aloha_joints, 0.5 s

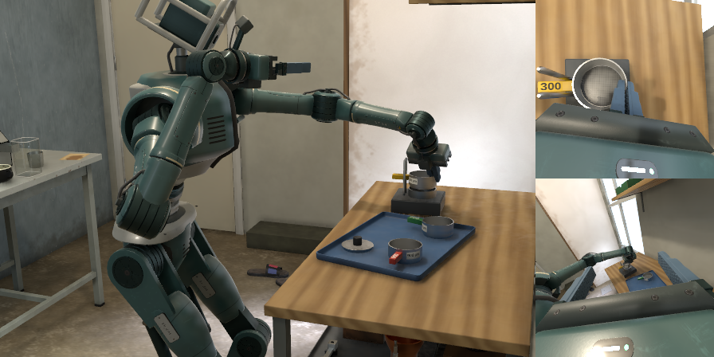R joints 30 65 26 135 -67 59 7, 335 -204 480, 56 82 -7, 82 -57 -4, 110. L joints 82 25 -88 53 -130 89 100, 655 327 105, 21 53 -82, 94 -35 2, 3. Torso joints 387. Base. Camera 643 -1630 626, -23 94 -26, 97 23 -3
[1.434, 0.431, -1.528, 0.920, -2.264, 1.559, 1.740, 0.03, 0.522, 1.128, 0.449, 2.361, -1.174, 1.035, 0.122, 1.00, 0.387, 0.000, 0.000, 0.000]

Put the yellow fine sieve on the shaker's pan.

[1.419, 0.425, -1.532, 0.906, -2.269, 1.543, 1.744, 0.00, 0.521, 1.127, 0.450, 2.361, -1.174, 1.036, 0.122, 1.00, 0.387, 0.000, 0.000, 0.000]
